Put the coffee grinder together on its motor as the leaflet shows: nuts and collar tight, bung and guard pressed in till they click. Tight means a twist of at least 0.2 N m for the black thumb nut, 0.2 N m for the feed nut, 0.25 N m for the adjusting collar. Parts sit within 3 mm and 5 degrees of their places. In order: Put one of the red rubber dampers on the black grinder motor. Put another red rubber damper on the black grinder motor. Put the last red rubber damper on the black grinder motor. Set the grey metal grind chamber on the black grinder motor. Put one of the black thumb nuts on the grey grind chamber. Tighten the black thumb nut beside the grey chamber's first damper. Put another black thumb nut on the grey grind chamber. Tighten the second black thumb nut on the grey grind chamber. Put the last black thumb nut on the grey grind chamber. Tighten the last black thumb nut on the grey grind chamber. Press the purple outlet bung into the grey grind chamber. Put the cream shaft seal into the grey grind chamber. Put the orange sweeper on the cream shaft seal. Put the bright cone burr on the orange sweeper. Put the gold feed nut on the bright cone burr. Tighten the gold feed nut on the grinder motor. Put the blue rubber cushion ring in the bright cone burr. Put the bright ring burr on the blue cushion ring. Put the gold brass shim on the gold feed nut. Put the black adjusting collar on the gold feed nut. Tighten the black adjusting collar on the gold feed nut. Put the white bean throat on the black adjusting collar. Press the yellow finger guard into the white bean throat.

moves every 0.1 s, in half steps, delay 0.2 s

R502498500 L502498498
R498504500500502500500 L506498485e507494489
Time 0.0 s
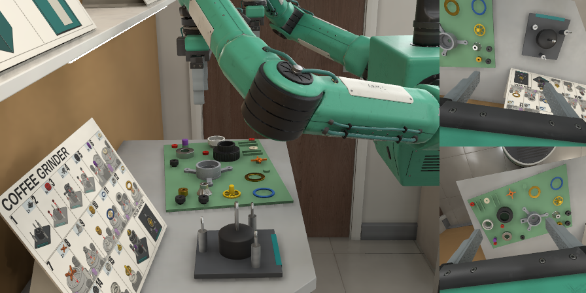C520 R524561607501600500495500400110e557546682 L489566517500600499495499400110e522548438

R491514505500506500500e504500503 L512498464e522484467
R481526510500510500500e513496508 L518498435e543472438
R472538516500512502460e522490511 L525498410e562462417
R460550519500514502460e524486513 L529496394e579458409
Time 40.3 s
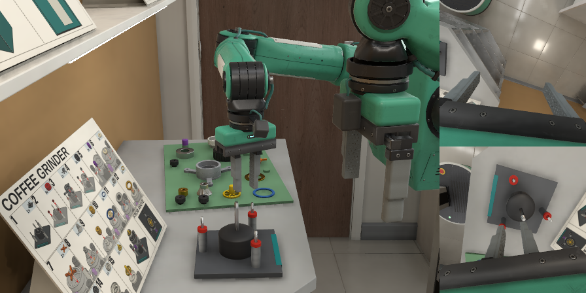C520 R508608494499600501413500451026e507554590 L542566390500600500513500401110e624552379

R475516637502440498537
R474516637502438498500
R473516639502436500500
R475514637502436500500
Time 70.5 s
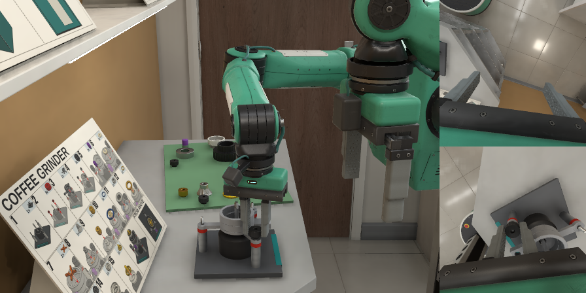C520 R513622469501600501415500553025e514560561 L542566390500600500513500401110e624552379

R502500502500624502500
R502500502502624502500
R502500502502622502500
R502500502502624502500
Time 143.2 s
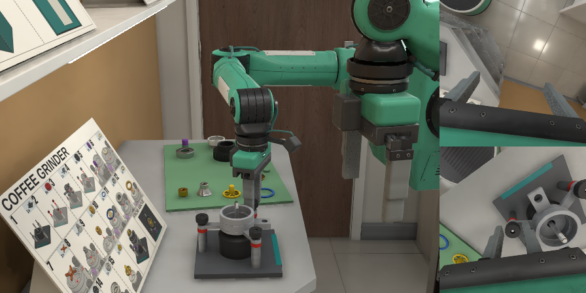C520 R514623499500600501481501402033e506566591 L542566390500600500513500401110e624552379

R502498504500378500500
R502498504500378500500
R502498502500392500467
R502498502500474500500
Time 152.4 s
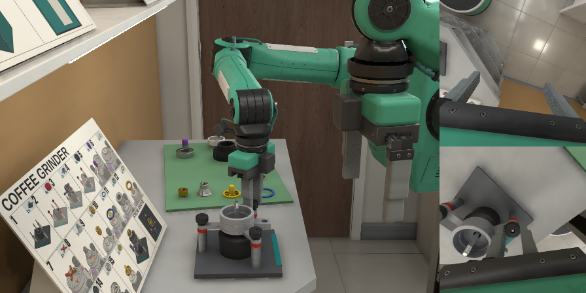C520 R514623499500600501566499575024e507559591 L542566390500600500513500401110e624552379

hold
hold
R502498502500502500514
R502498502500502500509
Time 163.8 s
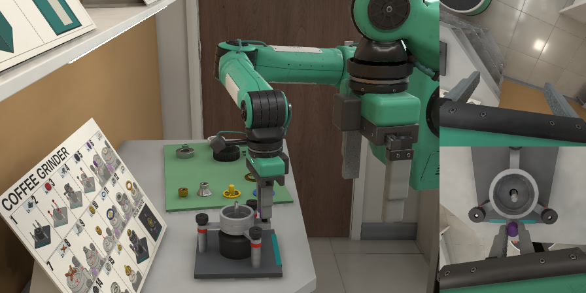C520 R518620484501600501481499598018e509560576 L542566390500600500513500401110e624552379

R502512504
R502514504
R502516502
R502516502
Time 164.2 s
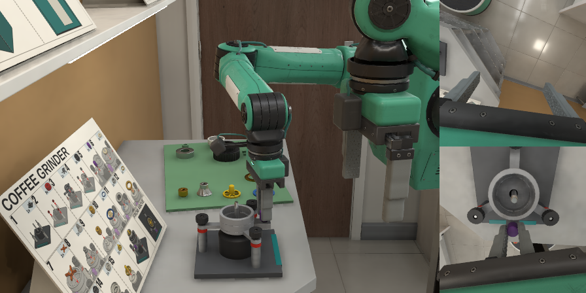C520 R518622484501600500481500598018e509560576 L542566390500600500513500401110e624552379

hold
hold
R502502504
R502496504
R502494504
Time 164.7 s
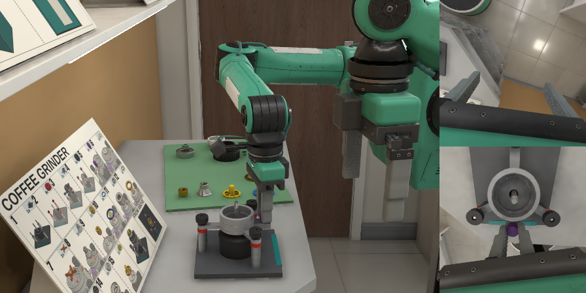C520 R518622484501600501481500598018e509561576 L542566390500600500513500401110e624552379

hold
hold
hold
R502498502
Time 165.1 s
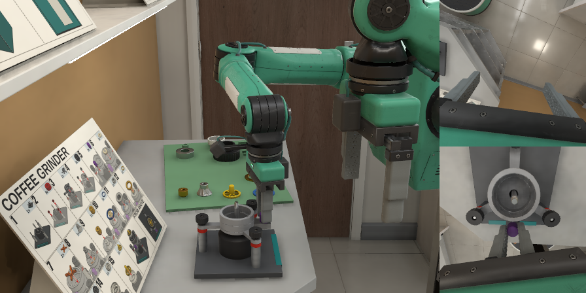C520 R518622484501600501481500598018e509561576 L542566390500600500513500401110e625552379

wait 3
R502498502500500500514
R502498504500500500508
R502496504
R502480502
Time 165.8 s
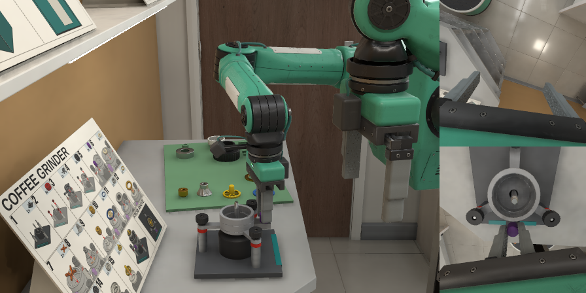C520 R518622484501600501481499598032e509561576 L542566390500600500513500401110e624552379

R502456504
R505438530500494502500
R505432564500486500500
R503454600500482500500
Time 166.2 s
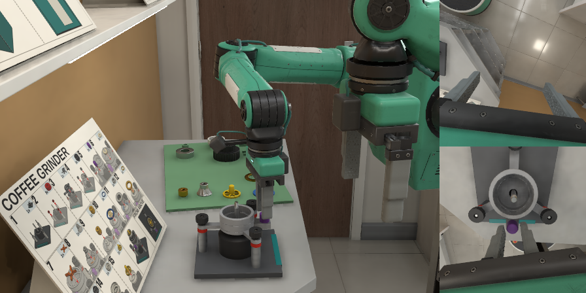C520 R518617485501600501481499598026e509557578 L542566390500600500513500401110e624552379

R504484624500480500500
R506506636500476500500
R508514637500474500518
R508516635500472498500
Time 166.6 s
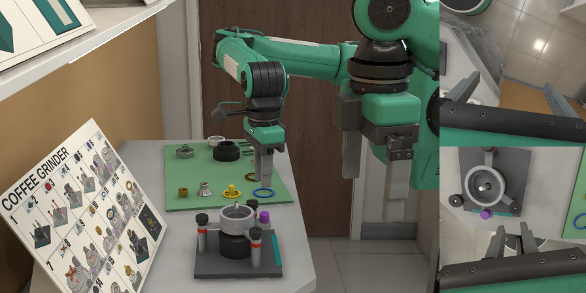C520 R519609506500600500468500595026e507554601 L542566390500600500513500401110e624552379

R508516637502470498500
R506516636502468500500
R506518636502466500500
R506518636502466500500
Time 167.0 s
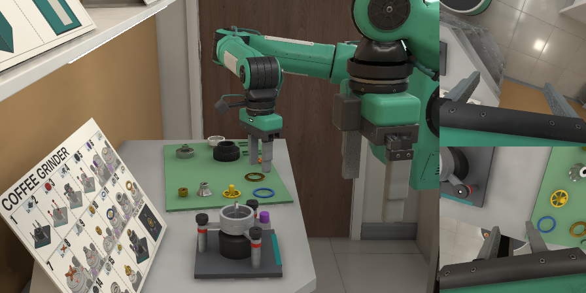C520 R520613533500600500449500586044e510558629 L542566390500600500513500401110e625552379

R506516636502466498500e562518631
R506516634502466498500e574518632
R506516634500466500500e588518624
R508518637502464500500
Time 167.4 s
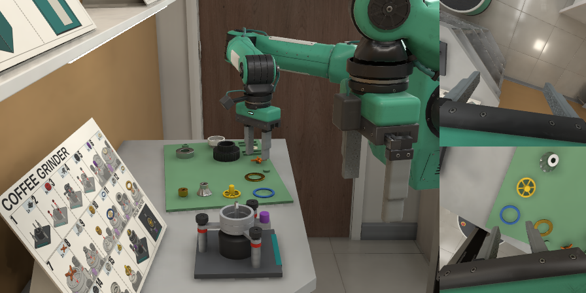C520 R521616561500600500429500571044e522562657 L542566390500600500513500401110e625552379

R507516639502464500500
R506516636502466500500
R506516634502468500500
R506516634502468498500
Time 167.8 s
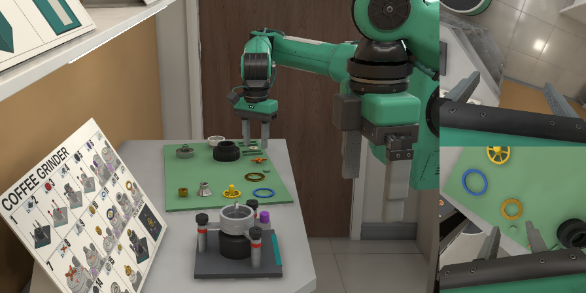C520 R522620589500600500414500551044e546567682 L542566390500600500513500401110e625552379

R506514636502468498500
R506516632502470500500
R506518630502472500500
R507526612502474500500
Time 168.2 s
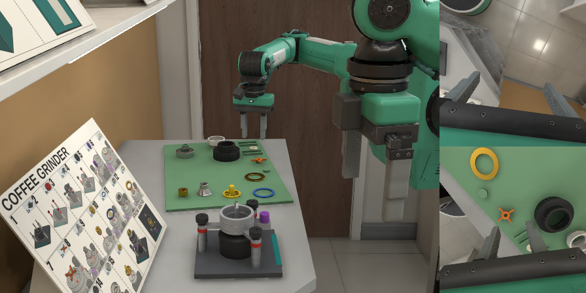C520 R523623617501600500405501530044e575571697 L542566390500600500513500401110e624552379

R504534590500476500500
R503536556500478500500
R501532528502482500500
R502520508502488500500
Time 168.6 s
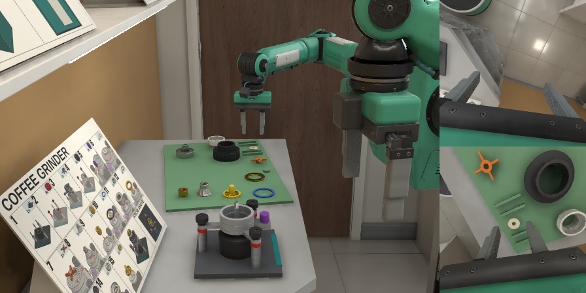C520 R524629638501600500401501512044e593572701 L542565390500600500513500401110e624552379

R500508502
R502500500
hold
hold
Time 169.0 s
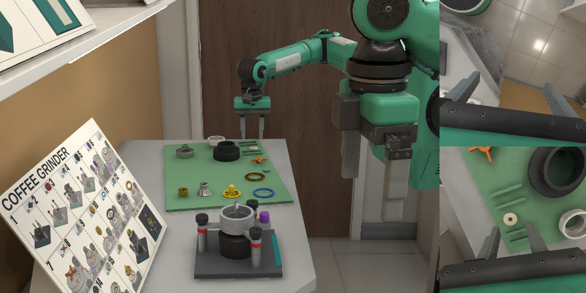C520 R524633640501600501400501505044e593572701 L542566390500600500513500401110e624552379

hold
R502498498
R502500496
hold
hold
